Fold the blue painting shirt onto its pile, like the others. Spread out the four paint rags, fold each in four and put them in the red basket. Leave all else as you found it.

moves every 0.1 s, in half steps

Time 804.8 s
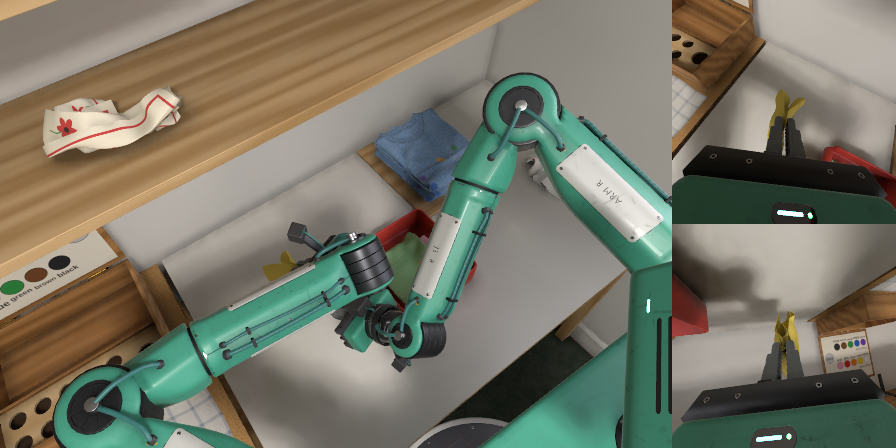C554 R481703351429548552441500419008e560618382 L470683359444572541559500580006e424638285

R500502503
L502500499501498502500
hold
hold
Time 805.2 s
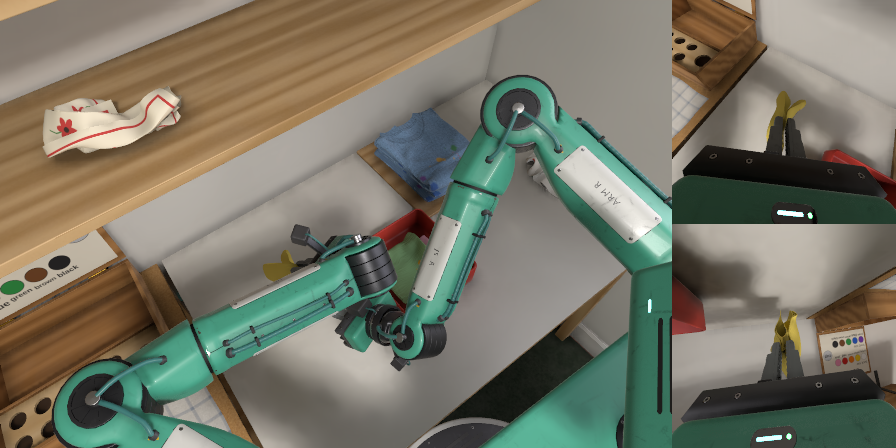C554 R480703351428546552442500419008e559618382 L470683359442570541558500581006e425637285

hold
R504500499500500500508
hold
R502502499
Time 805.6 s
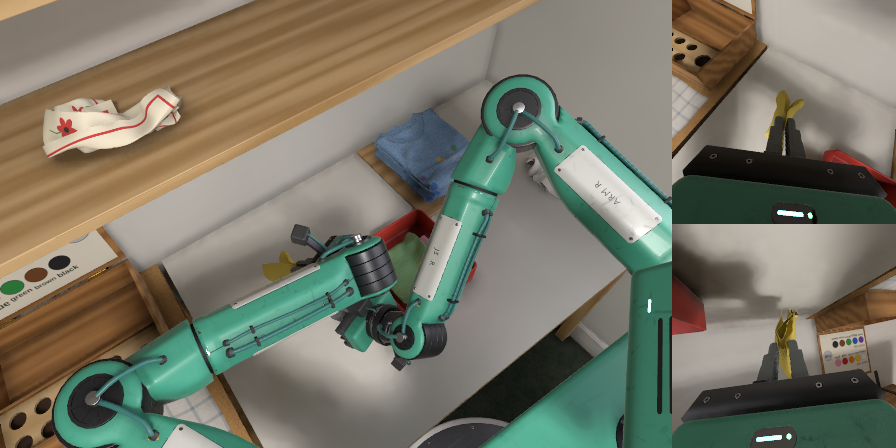C554 R480703352428546552442501419016e560618382 L470683359442570541558500581006e425637286

hold
R502502499500500503514
R504500499
R504500499500500500500
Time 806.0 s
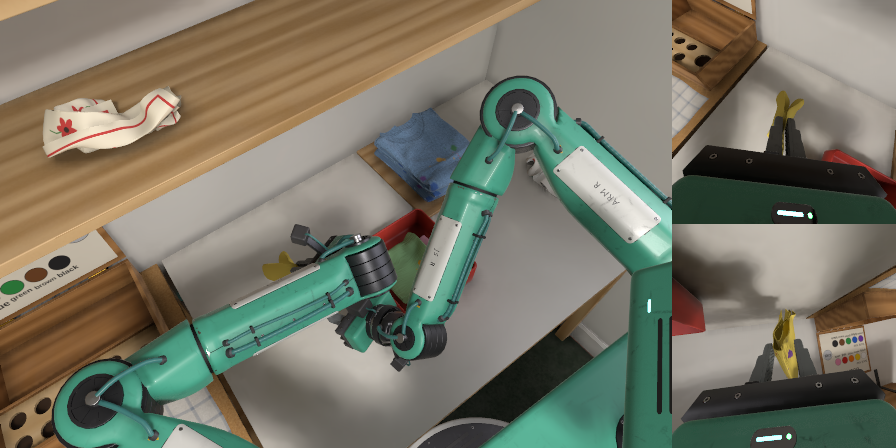C554 R480703351427545552442500419030e559619382 L470683359442571541558500581006e425637286

hold
R502500499500500500514
R504500499
R506500498500500500504
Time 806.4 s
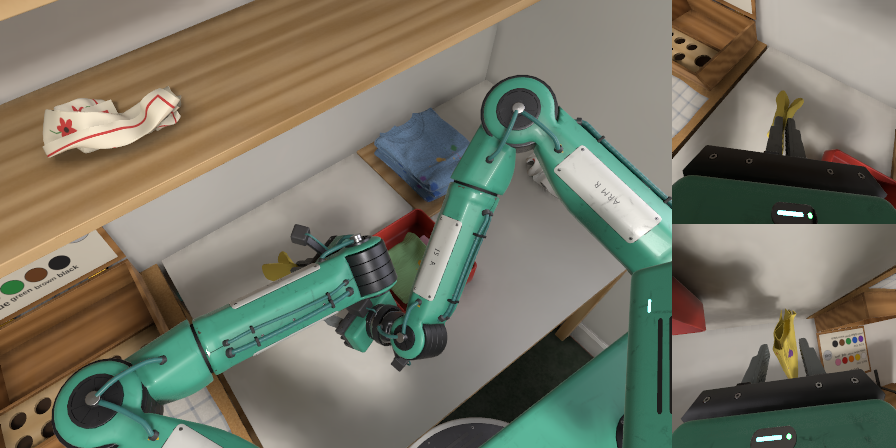C554 R480703351428545552442500419044e560619382 L470683359442571541558500581006e425637286

R506500498
R505500497
R503500498e502488496
Re502488496
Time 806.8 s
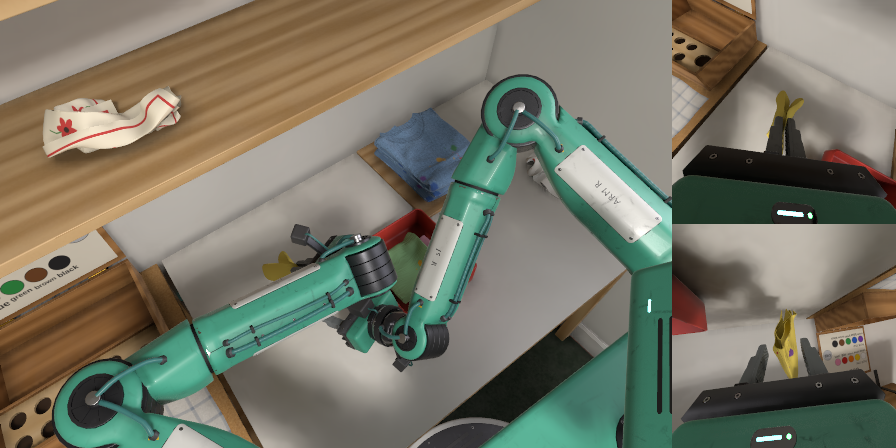C554 R481703351428546552442500419048e560618382 L470683359442571541558500581006e425637285

hold
hold
R497504507500500500497
R489510513
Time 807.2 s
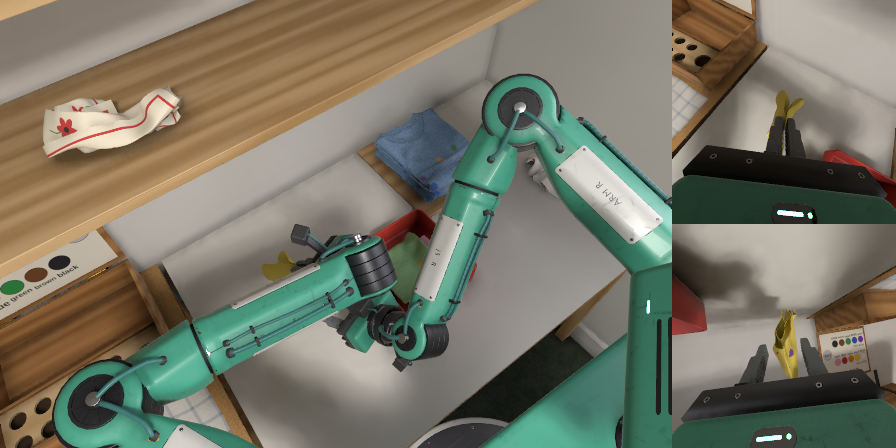C554 R481703351428546552442500419045e560618381 L470683359442570541558500581006e425637285

R486512515500500500495
R488512511
R495508506
hold
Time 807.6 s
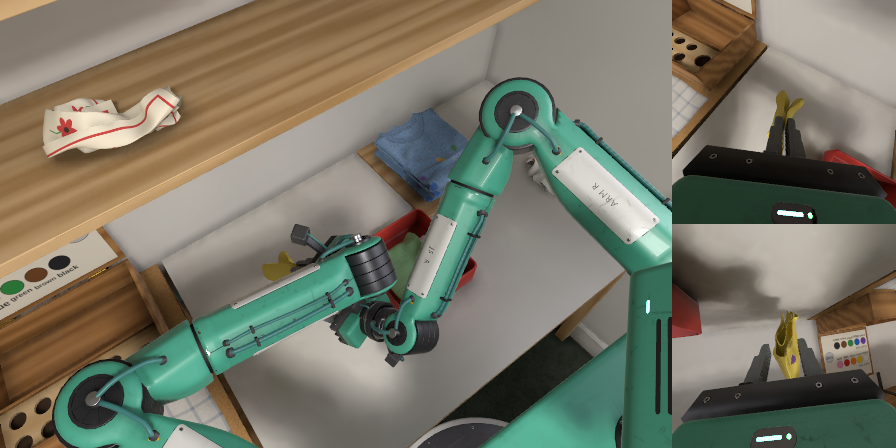C554 R478705354428546552442500419040e559620382 L470683359442571541558500581006e425637285

hold
R502500499501500502488
hold
hold
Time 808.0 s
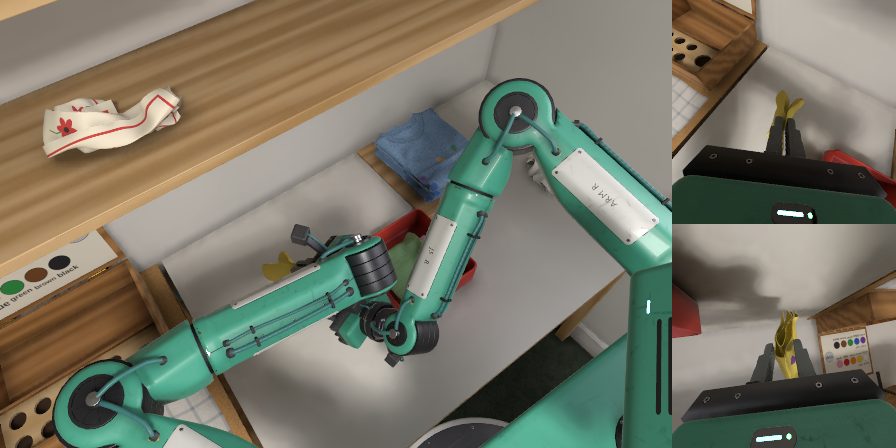C554 R478705354428545552442500419028e559620382 L470683359442571541558500581006e425637285

R504502499500500500488
hold
R502500499500500500492
R502500499500500500492
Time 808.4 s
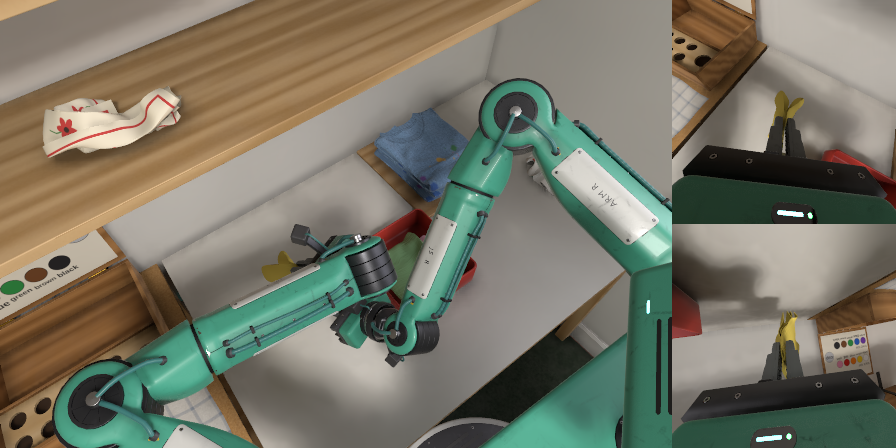C554 R478706354428545552442500419007e559620382 L470683359442571541558500581006e425637285

R502500499500500500495
hold
hold
hold
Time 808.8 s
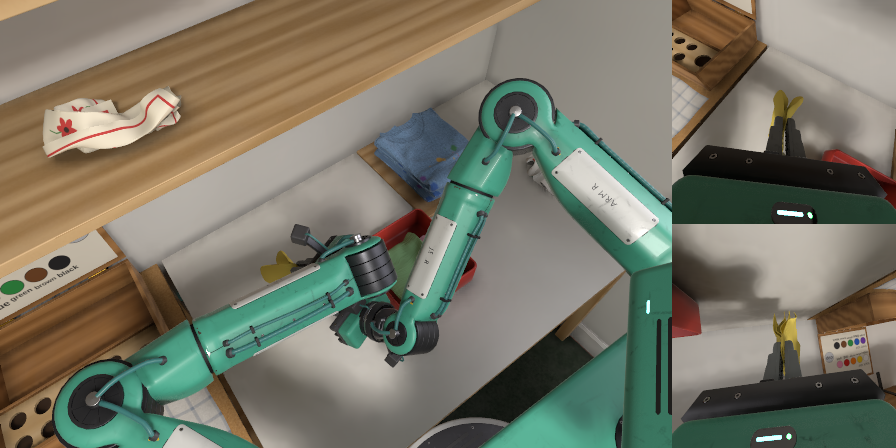C554 R478705354428546552442500419004e559620382 L470683359442571541558500581006e425637285

hold
hold
hold
R506502498498500497500 L504502499498502497500
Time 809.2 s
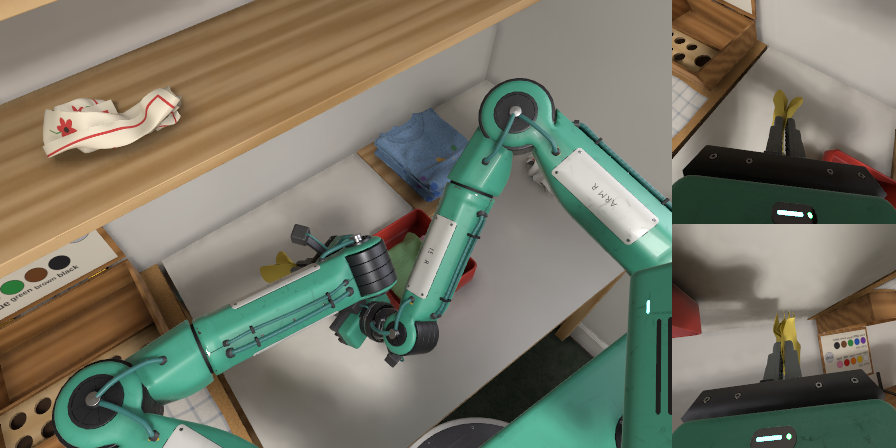C554 R478705354428545552442500419004e559620382 L470683359442571541558500581006e425637285

R511500495494502495500 L504504499495504493500
R516500491490506490500e507482500 L506506501492506489500
R517500490488508484500e508478497 L508506501488506486500
R518500487486508483500e512476499 L508508501486508483500
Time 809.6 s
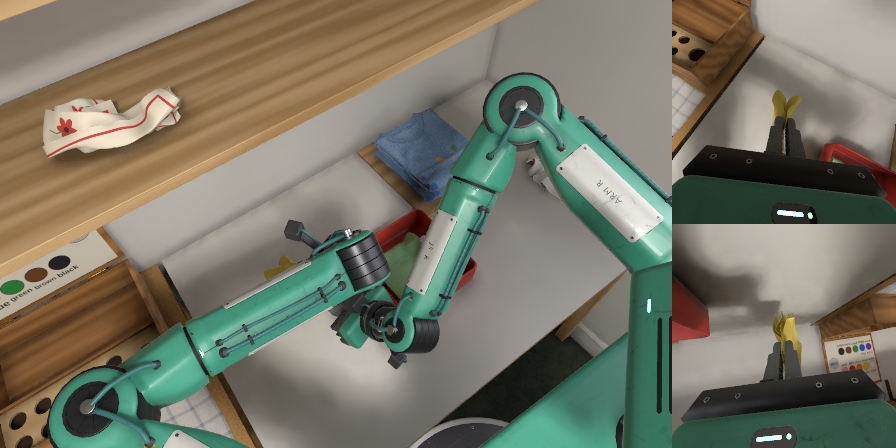C554 R480705353433554551439500421004e560617382 L471684359449577539561500579006e424637284

R519500489485508482500e514480502 L508510501485508482500
R519498489485508482500e514480502 L507508503485508482500
R518498487485508482500 L508508504486508480500
R516496488485508482500 L510510503485510482500
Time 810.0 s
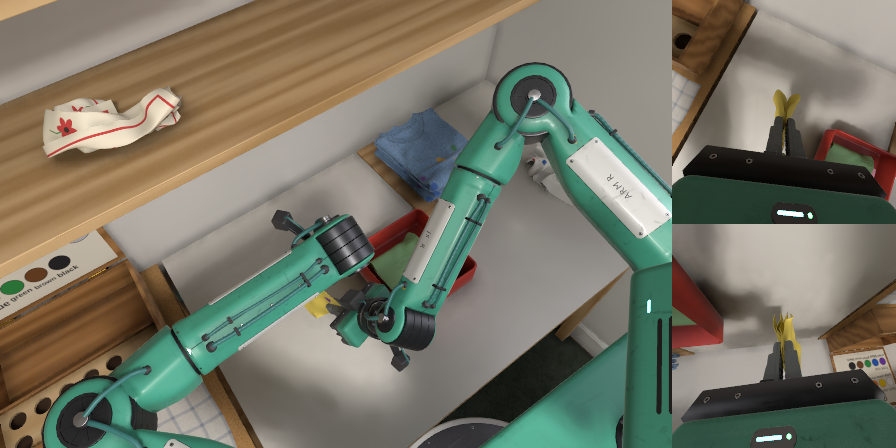C554 R483705351443566549435500424004e562614382 L472685360461586533565500576006e422639281

R515496490485508482500 L507510503485510482500
R515496490483510483500 L508510504483508483500
R515496490481510484500 L508510504483508483500
R513496491481508484500 L509510506483510483500
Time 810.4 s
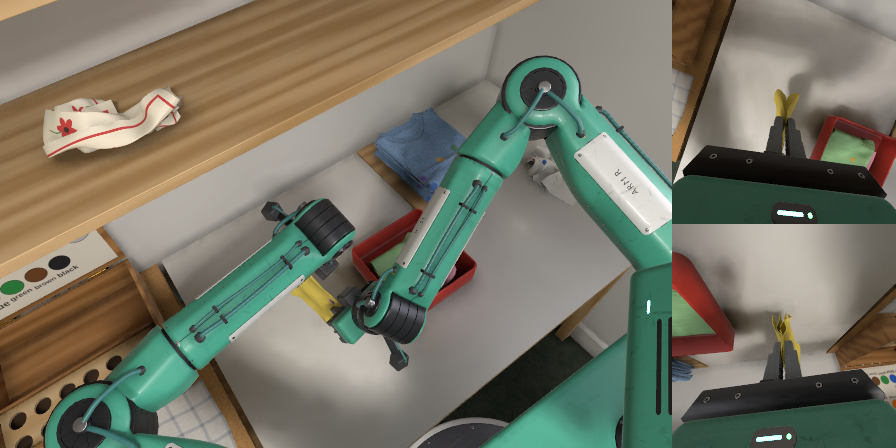C554 R486704348458580542429500430004e565612383 L473688361477595523571500570006e422641281

R513494491483508483500e511494505 L508510504483508483500
R511494492483508483500e510492503 L507510503483508483500
R509492491483508483500e510498507 L505508504482508485500
R508492494481510484500 L506508505482510485500
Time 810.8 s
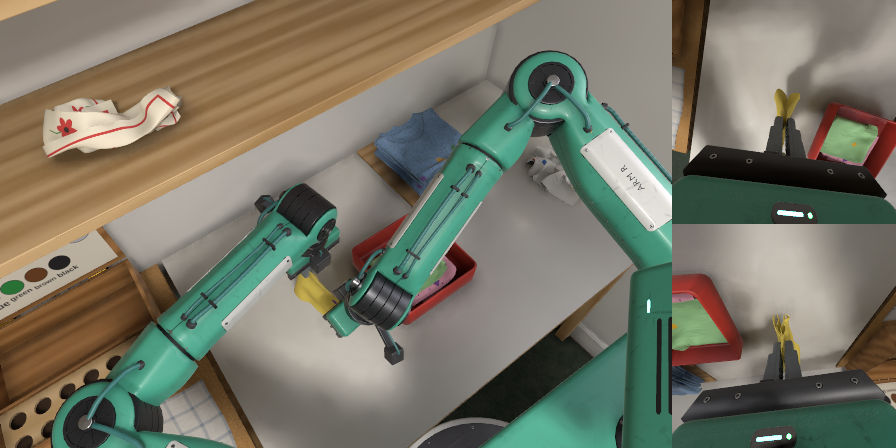C554 R488702346471590533425500434004e566611384 L474689362490599511575500566006e423643283

R507492495480510485500 L507508507481510484500
R507490495480508485500 L506508505481508484500
R507488495481508484500 L506506505481508487500e511500522
R507488495482508485500 L506506505482508488500
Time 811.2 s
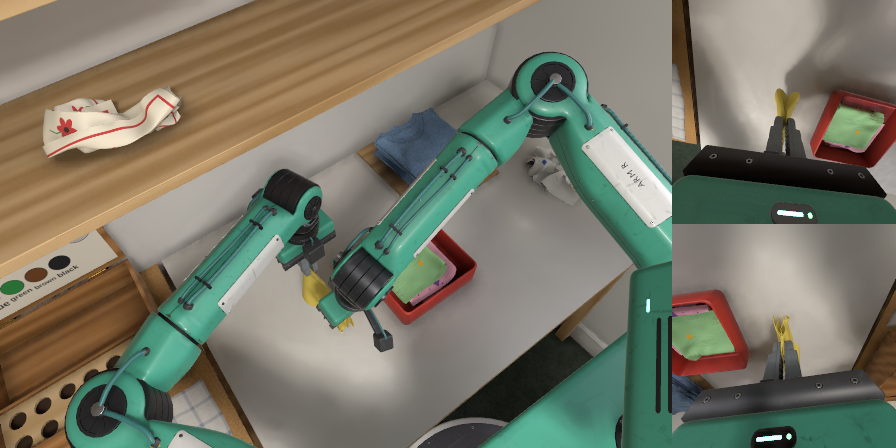C554 R489700346484596521421500439004e568614386 L475691363502600497580500560006e424645286

R504488495484508487500 L506504505485508489500
R504490495487506492500 L505504504487506489500
R505494497491504494500 L504502502491504494500
R503498498495502496500 L503502500496502498500
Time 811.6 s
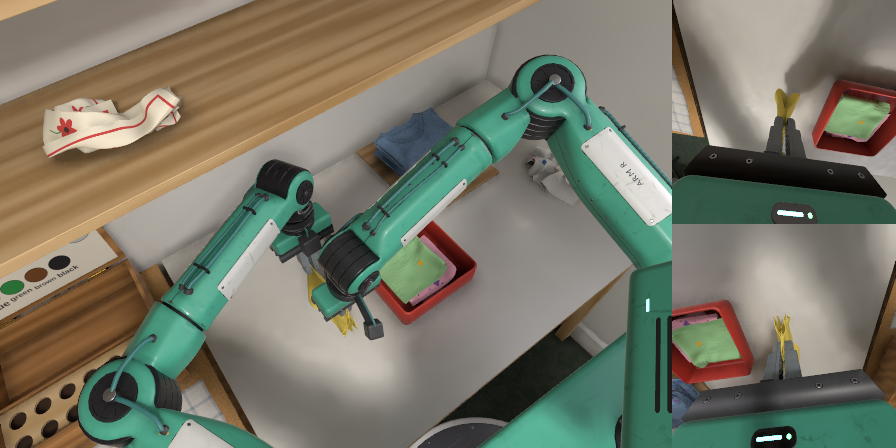C554 R489697345491599512418500443004e569616387 L475692364509599487582500557006e426646290

R503500498499502498500
L502502499500500500500
hold
hold
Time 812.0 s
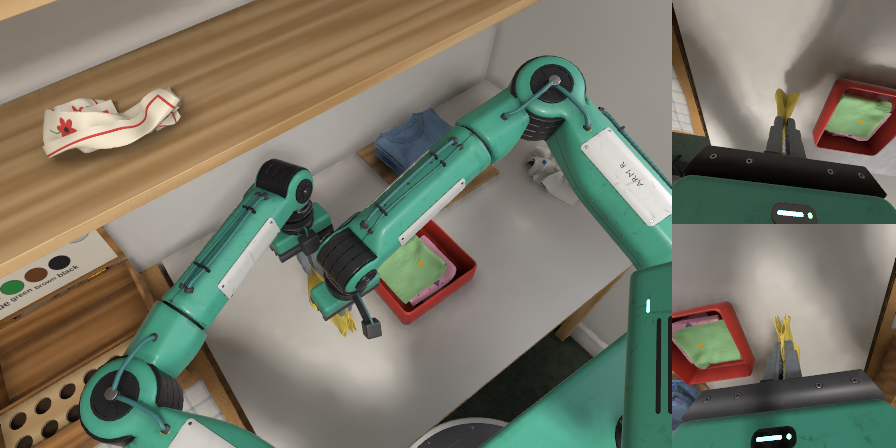C554 R489697345492599512418500443004e569616387 L475692364510599486583500556006e426646290

R511502505 L509500506
R518502512498500501500 L518500515500500503500
R528504522 L528502522
R534506527498500504500e541498523 L535504529500500503500
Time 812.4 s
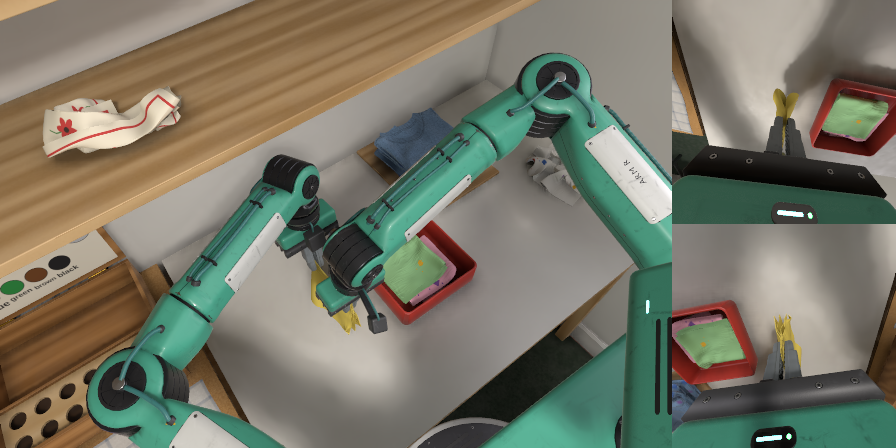C554 R492698348492599511418499443004e572617390 L478692367509599485583501556006e428646294

R540506528e546496524 L540508533498500504500
R542506529498500504500e550502526 L545508532498500504500
R545510529497500502500e554506528 L546510531498500504500
R545512529495500503500 L544512530499500506500
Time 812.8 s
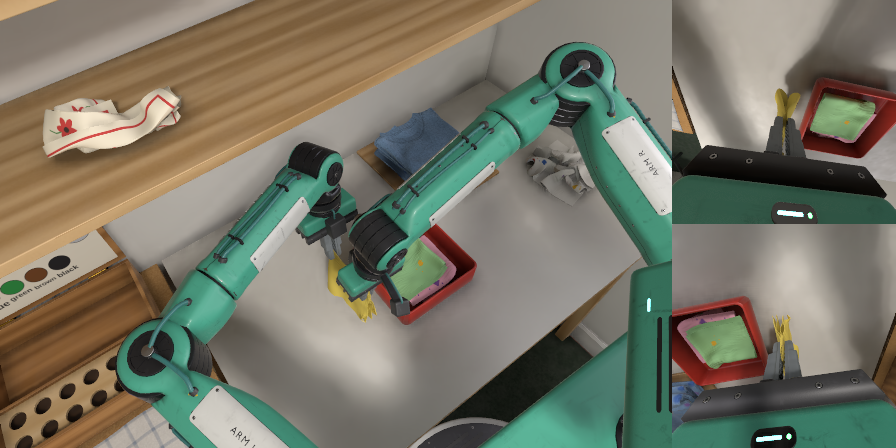C554 R500699354489599509418496443004e583617395 L487694374506598483583504556006e435646303

R544514528496502505500 L545514529499500506500
R543516526496502505500 L545516529498500504500
R542518524498500504500 L544520528496500505500e544498545
R542520524496500505500e554512518 L541522527497500507500
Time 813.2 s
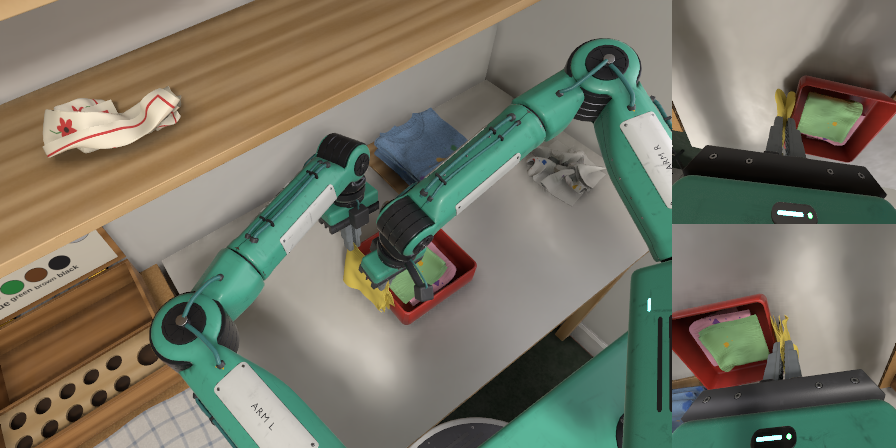C554 R508702360486599507418492444004e595620400 L495696379504598482582507556006e443646313

R539520524495500506500 L540522526497500507500
R536520523496500508500 L540524526499500506500
R537528521496500508500 L540530526496500505500
R534526520494500509500 L537528525496500505500
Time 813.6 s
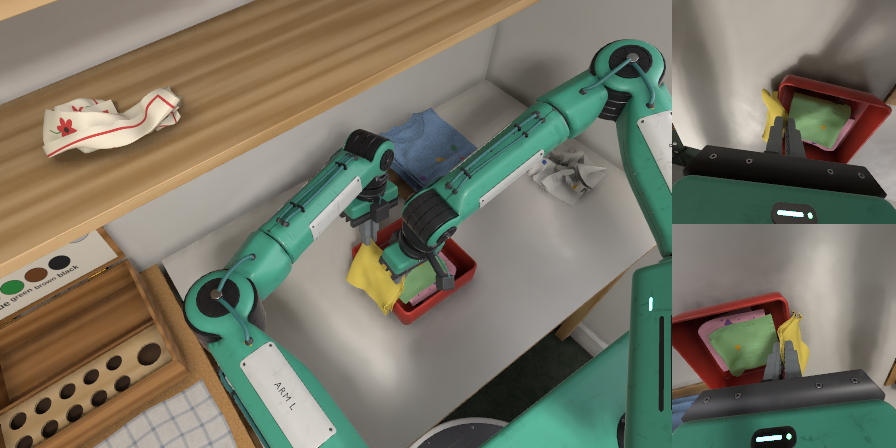C554 R517707366480598503419485444004e607624404 L505702386499598478582513556006e453647321

R533526519494500509500 L537530525497500507500
R530528518494500509500 L536532523497500507500
R530528518494500509500 L536532523499500506500
R531526520493500510500 L535532525499500506500
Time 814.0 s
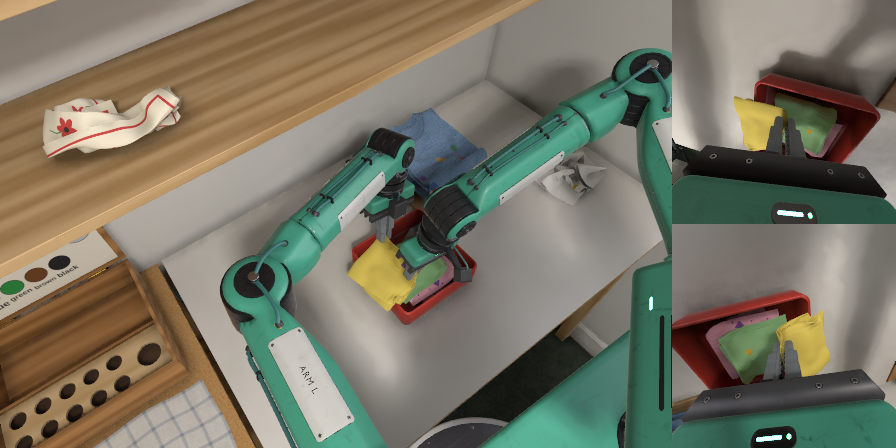C554 R524713370474596499420478444004e619630406 L513709391495597476581518556006e463651328

R533526519493500510500e566524503 L536532523499500506500
R533526519494500509500e562520501 L536532523498500504500
R533524519494500509500e562522498 L536530523498500504500
R534522520494500509500e561522493 L535528525
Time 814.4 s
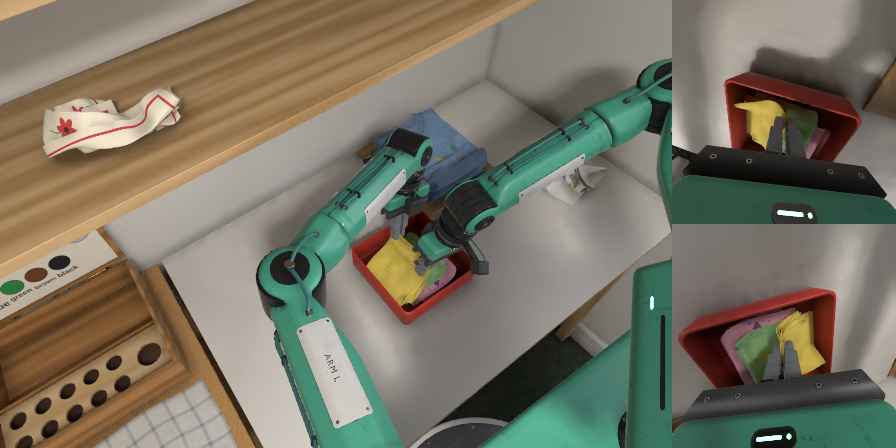C554 R530717375468594495422470446004e633636406 L520715396492596473581522555006e475654334

R534518520495500506500 L535526525500500503500
R533514519495500506500 L533524523
R525510514496500505500 L527518518501500502500
R517508507498500504500 L518512512
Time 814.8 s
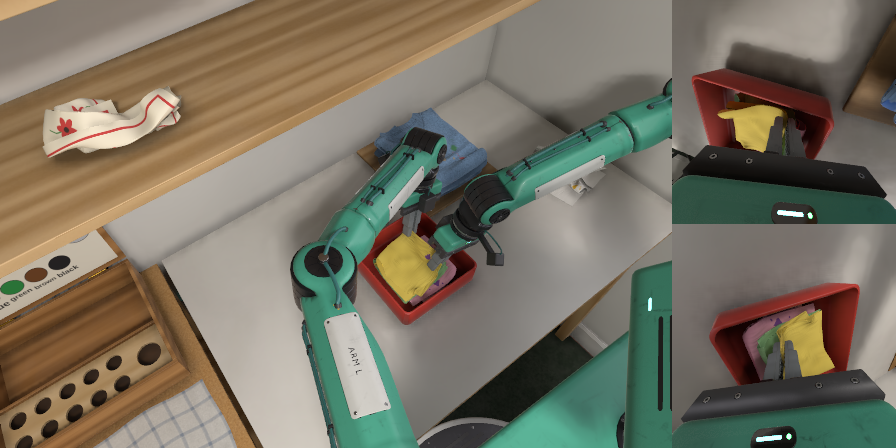C554 R538721380462592491423463447004e644640405 L528720402491596472580524555006e485658338

R508504501 L506506505
L500502500501500502500
hold
hold
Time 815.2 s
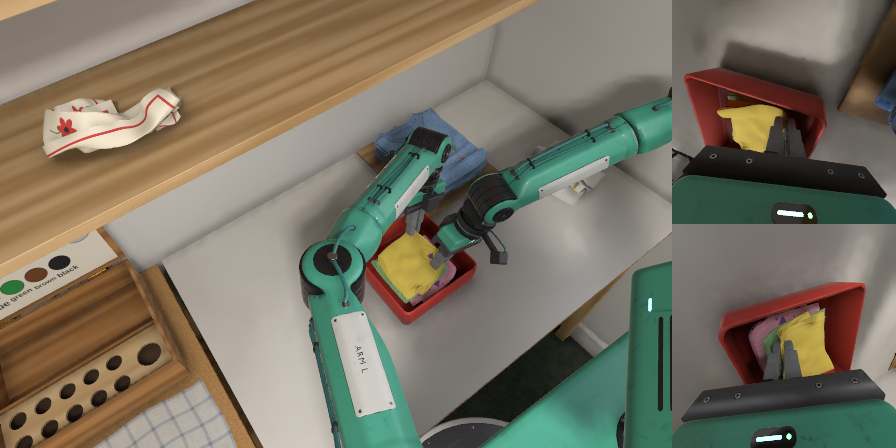C554 R539722381462592491424463447004e646640404 L530721403490595472580525555006e488658338

R502498499500500500510 L499500498502500499507
R506496501500500500518 L500500500502500499516
R509492506 L504498502
R512488506 L507494503
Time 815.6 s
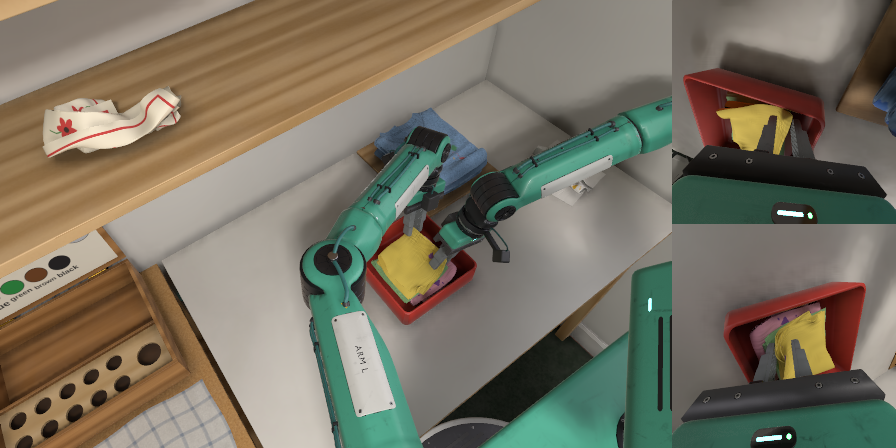C554 R541721382461592490424462447022e648640404 L530721403490596472580524555022e488658338

R516484508 L506488501e513486505
R520480511 L504484499
R521472512 L503476500
R521464512500500500506 L506466501500500500506
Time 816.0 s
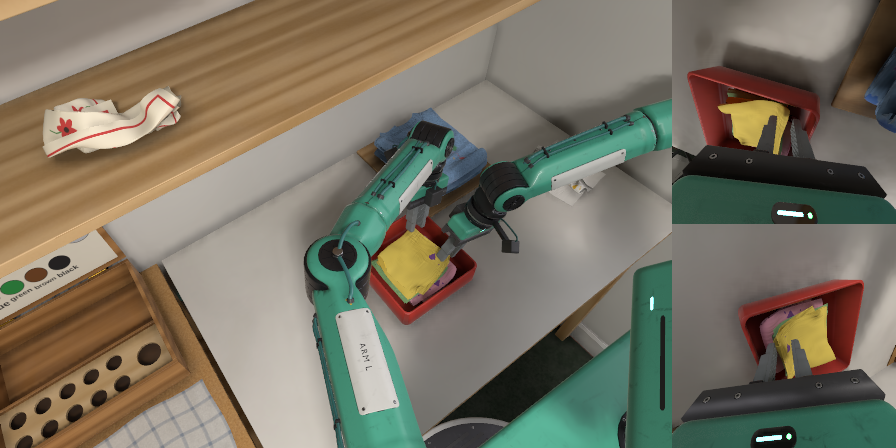C554 R545716384461592490424462448022e654639401 L531717404490596472580524555022e490655339

R521454512 L506452501
R521452512 L504442499
R517458510e522480487 L500446497
R512470506 L499458496
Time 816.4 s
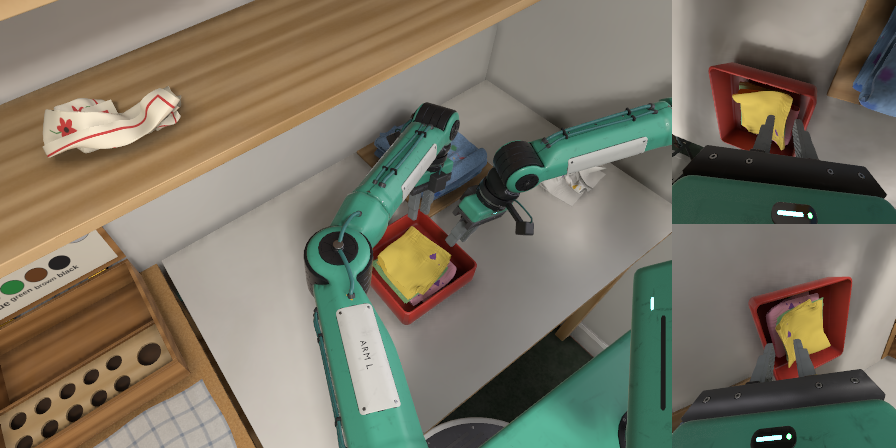C554 R549706387461592490424462448028e661636398 L532706405490596472580524555028e490650339

R507484503 L498478497
hold
hold
hold
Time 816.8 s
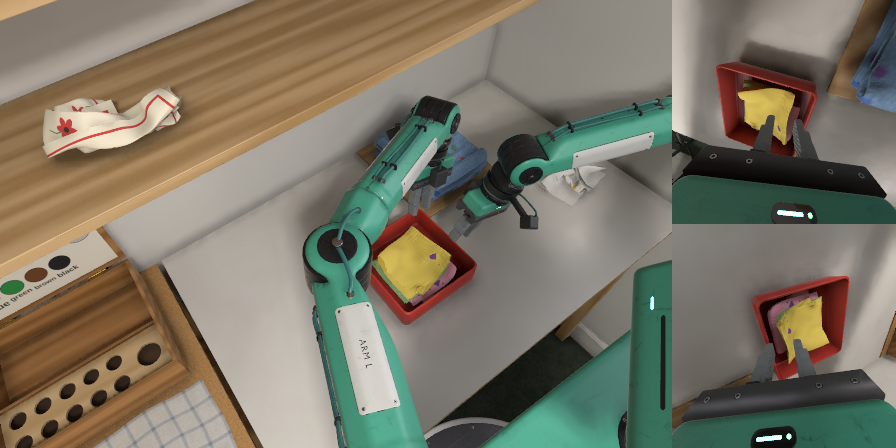C554 R550704388461592490424462448028e662635397 L532703405490596472580524555028e490649339

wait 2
R498500497 L498500497
R497500495 L495500493
R497500495
hold
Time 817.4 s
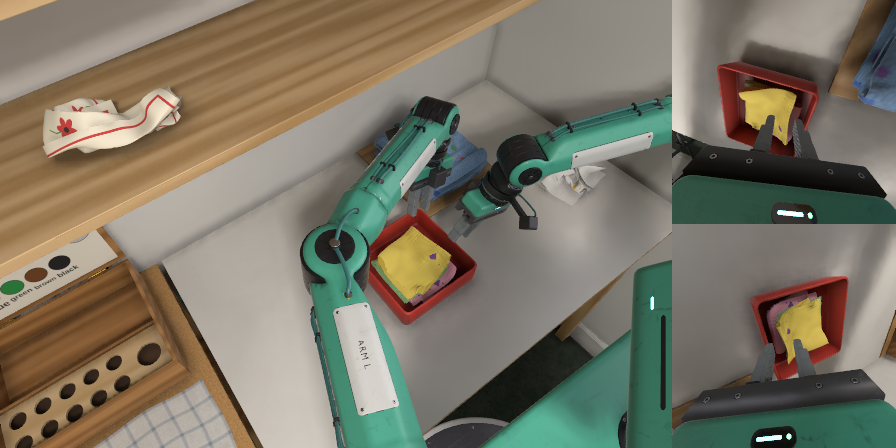C554 R550704388461592490424462448028e662634398 L532703404490596472580524555028e489649339

hold
R499502498502500499497 L499500496
R495502496 L491502491502500499500
R491502491502500496500 L482502485505500497503e471492494
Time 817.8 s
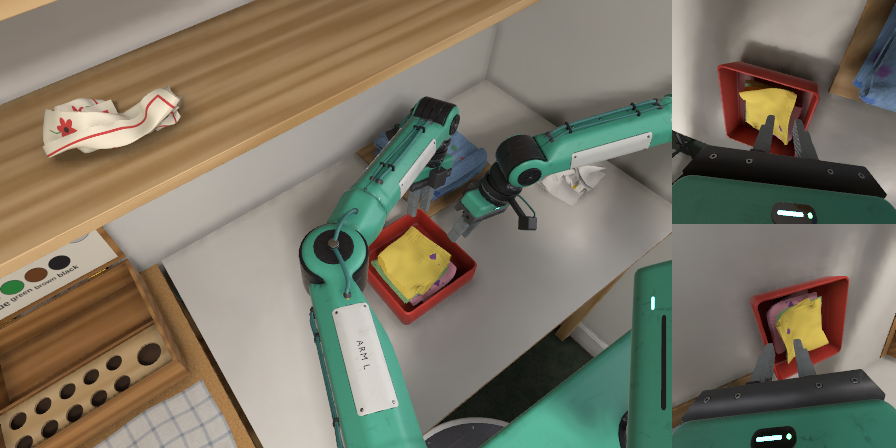C554 R549704388462592491423463447028e661634398 L531703404490596473580524555028e488649339

R487504489504500492500 L475504478505500494500
R485508489507500490500 L469504473507500493500
R485512489507500490500 L466508473509500489503
R485514489509500489487 L466512473509500489505
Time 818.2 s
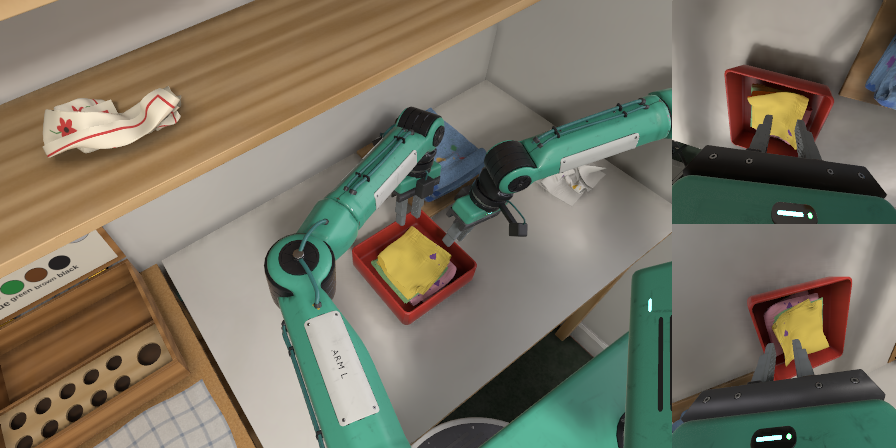C554 R546706386468594495421470446025e654632400 L525704399496597478581516556034e475649334

R486516490509500489500 L470514475509500489500
R489518491507500490496 L475516476509502489500
R493522493507500490500 L477522477507500490500
R493526493506500491493e460488509 L478530479507500493500
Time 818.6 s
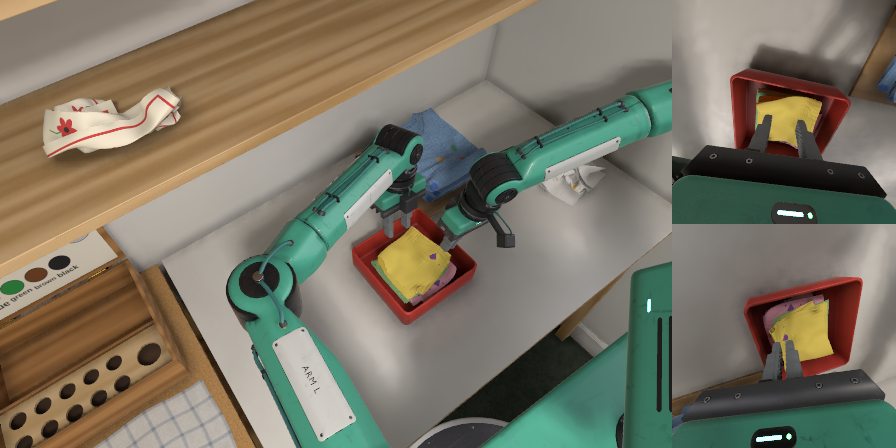C554 R544709384475597500419480445007e645630403 L519708395503599484582506556036e462653328

R494530495506500491500e460492509 L480540482507500493500
R495534496504500492500 L485544486507500495503
R499540498504500495500 L491546491505500497500
R503540500504500495500 L498544497
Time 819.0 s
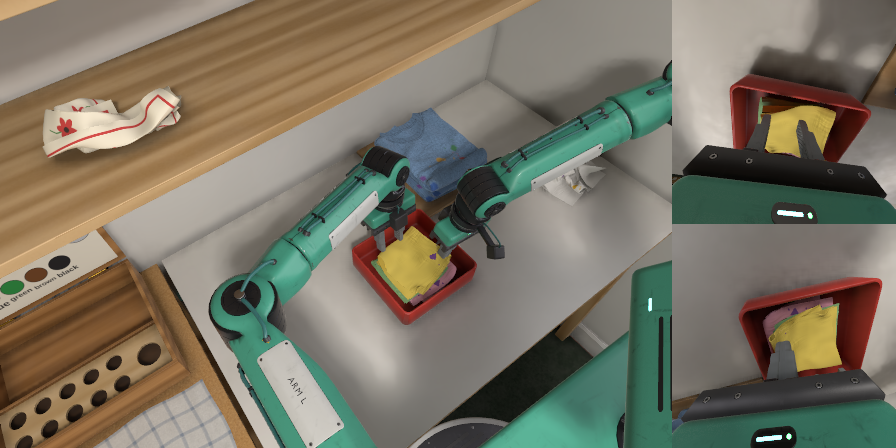C554 R543717384481598503418486444000e638631405 L516716392507599489582500557039e456658323

R507540503 L500540500
R508540504503500498500 L500536500
R510534503503500498500 L497528500
R507524503 L497522500
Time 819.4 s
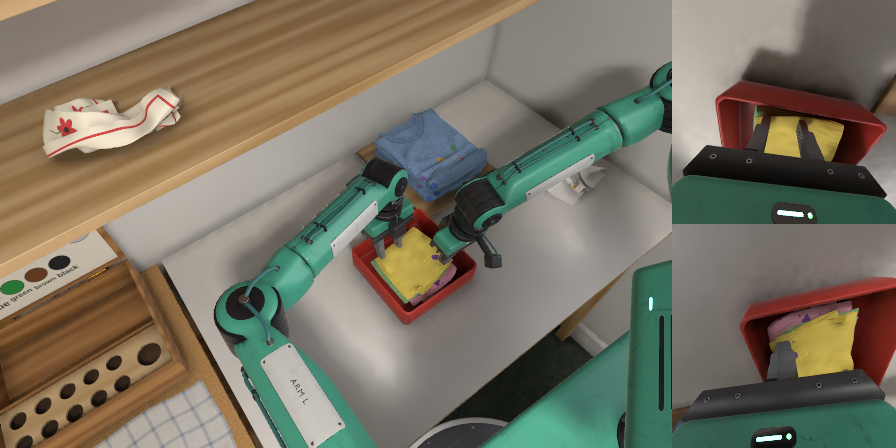C554 R545725385483598505418489444000e637635406 L516724393507599489583500556039e457662323

R503512500 L499512498500500500497
L500504497500500500496
hold
L499500498500500500503
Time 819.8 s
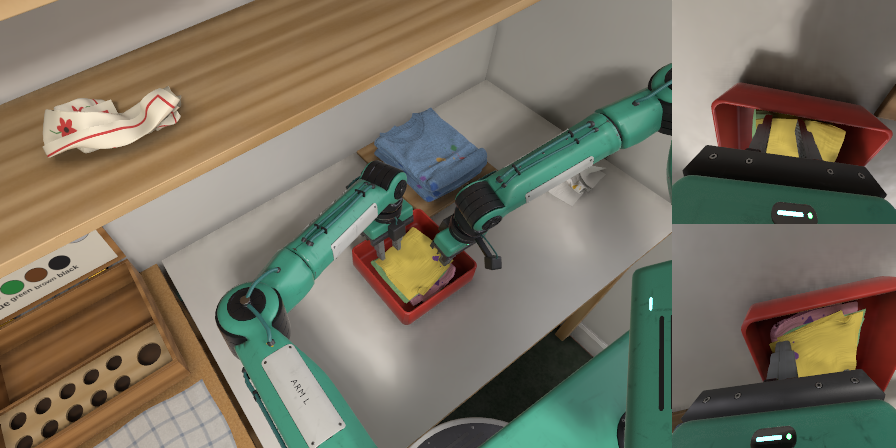C554 R545726386483598505418489444000e637636406 L516725393507599489583500557035e457663323

L499500498
hold
hold
hold
R500492497 L499490498e501488502
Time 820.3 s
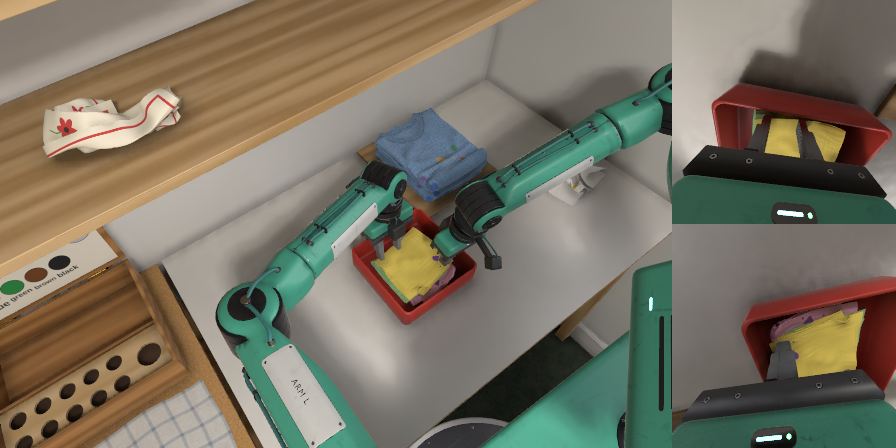C554 R545726386483598505418489444000e637636406 L516725393507599488583500556038e457663323

R502480499 L500478497e500480503
R503464500e510474493 L500464497
R504454499500500500511 L499456496500498500500
R508446501498496501500 L497444495498494497500
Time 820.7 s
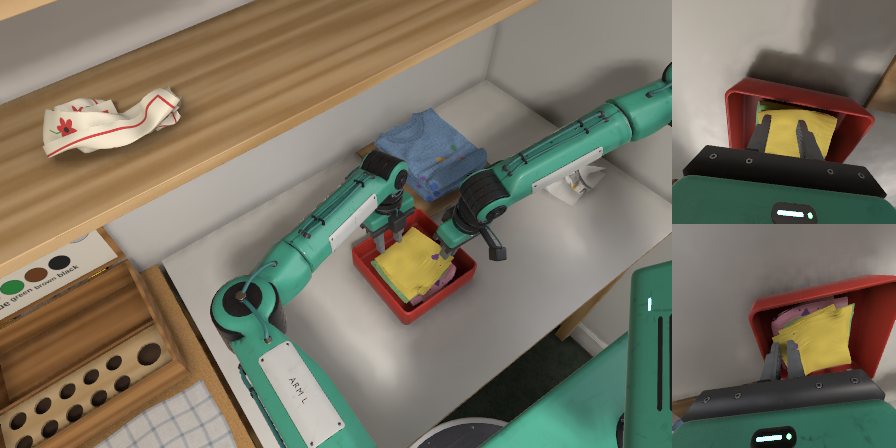C554 R546717386483598505418489443011e639631404 L516717393508599489582500557038e457659324

R514446502498492501510 L494444492495490496500
R520448503500492503500 L493446490494490495500
R521454502500494503504 L491452487495490496500
R518466502498496501500 L491464487495492496500e491478494
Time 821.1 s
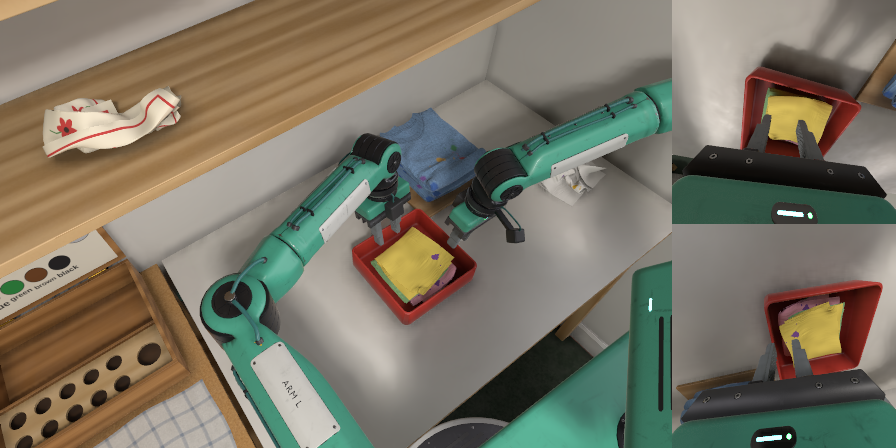C554 R550707387481598503422487439024e648628402 L514706391512598485577500563038e454654322

R513476501498496501500 L493474490498494497500
R506488501 L494486495
hold
hold
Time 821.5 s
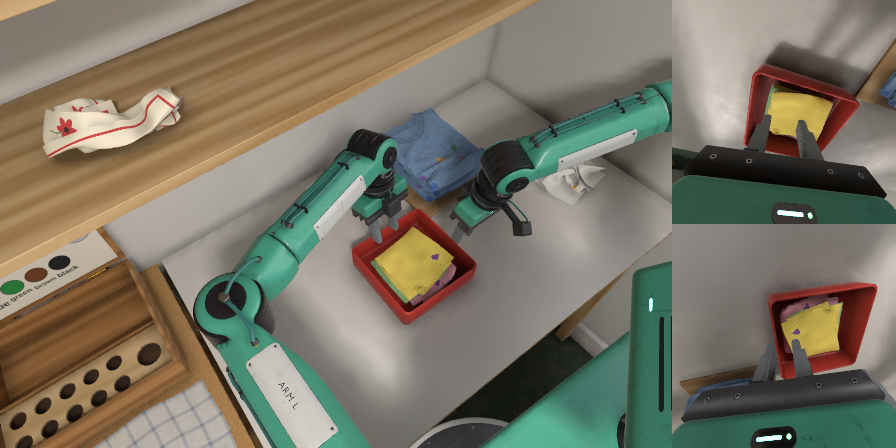C554 R551704388480598502422486438024e651627400 L513703390513598485576500565038e453652321

R500502497
L500502497
hold
hold
L499502498
hold
L500502497
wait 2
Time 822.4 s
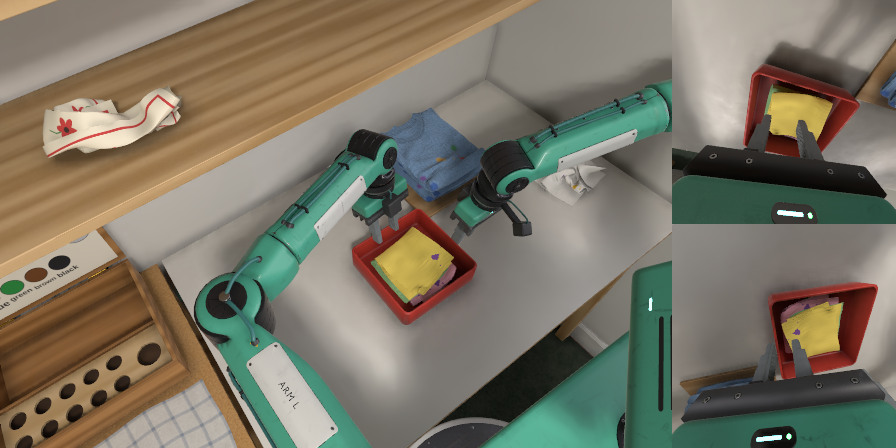C554 R551704388481598502422486438024e651627400 L513703390513598485576500565038e453652321

R511498502500496500500 L493496490498494497500
R526496509500494497504e523496491 L482492481497488495500
R542494517500490497500e540500484 L469486470494482492500
R552492522500486497506e551506479 L462482461492476489500
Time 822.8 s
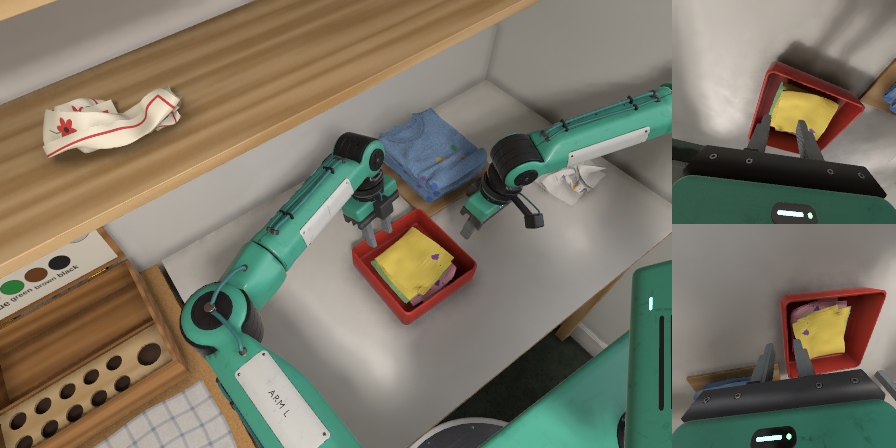C554 R558703391482598501426487434031e657627398 L509701386519597483569499572038e449652318

R561494528501484494500 L455480454490472485500
R565494530501484494500 L453480450490470485500
R565496530501482494500 L451480449488468484500
R566498527501482494504 L451482449488468484500
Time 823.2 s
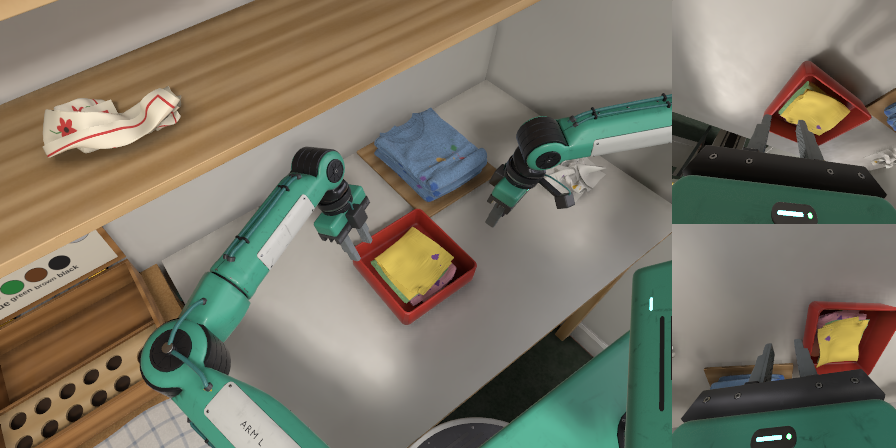C554 R570702397485599499433489426030e671631392 L500697377532593482553498585038e437655306

R563500527501482494500 L450482450488468484500e452506436
R561502528501484494500 L450482450491470484500e453504430
R561504528501484494500 L450484450495470482500e453512420
R561506528501484494500 L449486448495470479500e457514418
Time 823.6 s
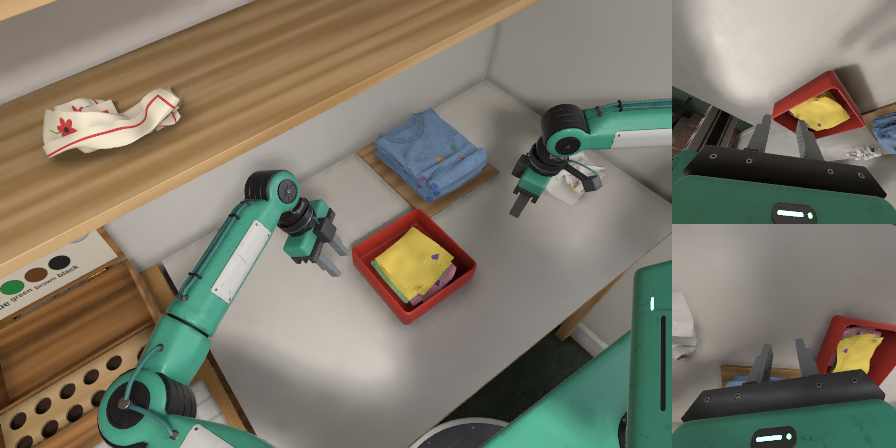C554 R586702404489599498444492417034e681636386 L488693366550586487529498596038e426657290

R561510528504482495500 L449486448497470478500e459514411
R561514528504482495500 L450486447497472478500e464516408
R558514527502484496500 L450486447497472478500e470510409
R557516526501484494500 L449488448497470478503
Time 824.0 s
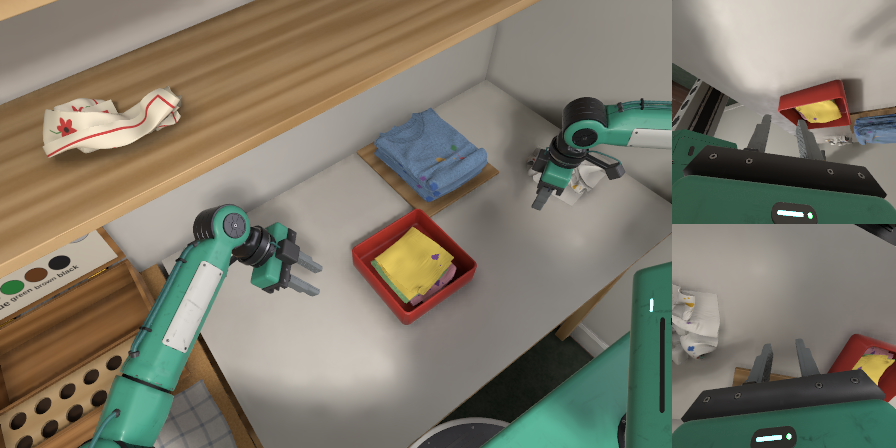C554 R597705409492600498454494411034e690641379 L479690356563577495510497599038e418660269

R556518527501482494500 L449488448498470480500
R555518525502482496500 L450488447498472480500
R553518526502486496500 L450488447501472477500
R552520525502488496500 L452488446503474476500
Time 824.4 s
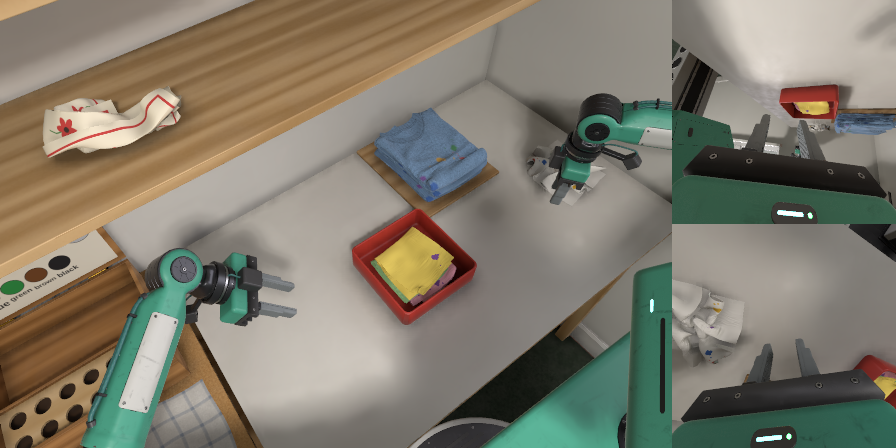C554 R609708415495600498465496406034e695645374 L468687345574566510488498599041e415662248

R549522524502488496500 L452486446505474477500
R549524524503488498500 L453486447507474475500e505492403
R546526524503488498500 L453486447509474474500
R545530522502490496500 L455488446510474476500
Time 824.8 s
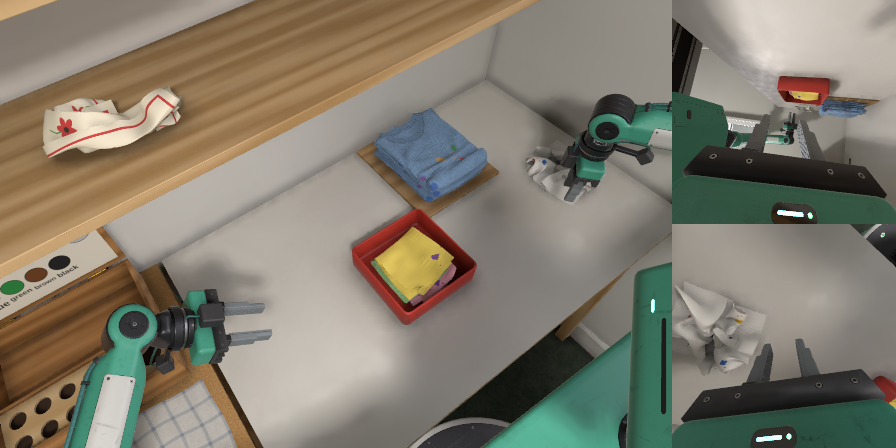C554 R619713421497600499474498404034e699647370 L457683334581551528469498595041e416661226

R541530520502490496500 L457490447508476477500
R538528519503490498500 L460490450507478478500
R529522516503492498500 L470490460506484484500
R520516511500494497500 L480494472505488489500
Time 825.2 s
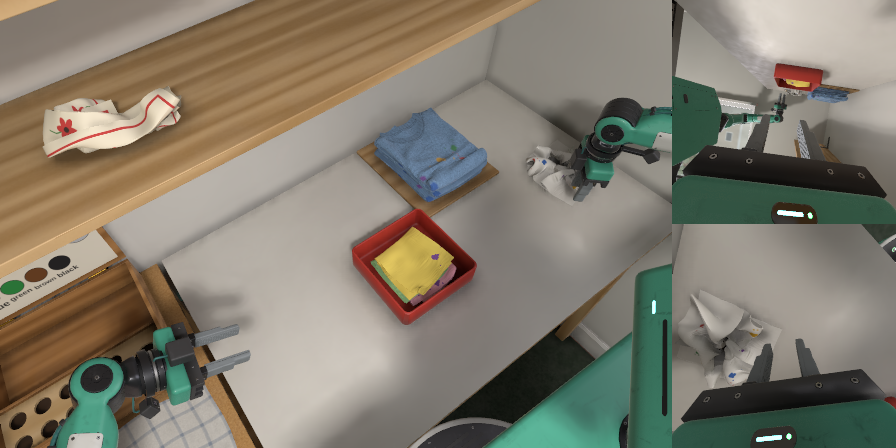C554 R628719425500600500481500402034e700649368 L448681324582536545453499588041e420658208

L490498485501494494500
R503504500
hold
hold
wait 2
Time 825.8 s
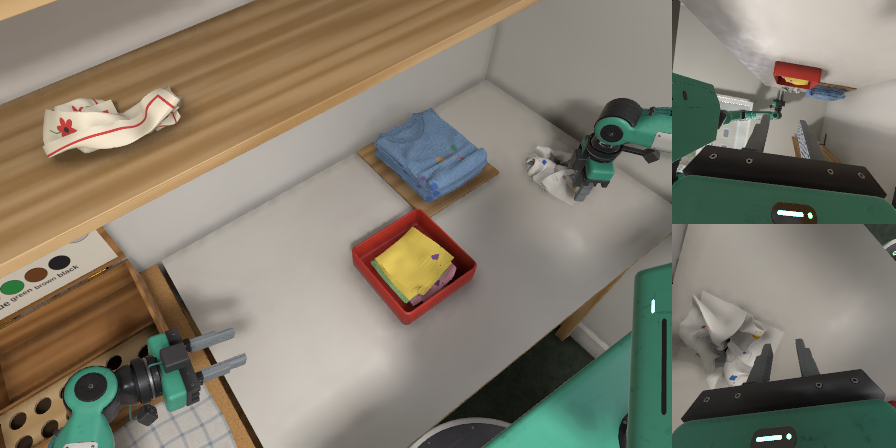C554 R628720426500600500482500402034e700649368 L447680323582535546451500587041e421657206

R502500499
R503500500
hold
hold
hold
